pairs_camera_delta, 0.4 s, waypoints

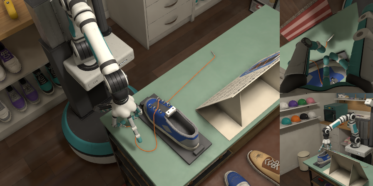R -53 112 1231, 12 61 79, 69 -62 38, 18, tips 0 -17 132, 111 -36 131, 10 14 132, -10 14 132, -109 -35 133. Base. Camera 1114, -8 -58 -81

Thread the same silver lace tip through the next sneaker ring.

position x=-9 y=+31 z=+45 rotation rx=+0.1 ry=-14.4 rz=-16.3 grip=+1 thumb thumb_x=+0 thumb_y=+0 thumb_z=+0 index index_x=+2 index_y=-1 index_z=-2 middle middle_x=+0 middle_y=+0 middle_z=+0 ring ring_x=-1 ring_y=+0 ring_z=+1 little little_x=-4 little_y=-2 little_z=-4 | base forward=+0 left=+0 turn_left=+0.0
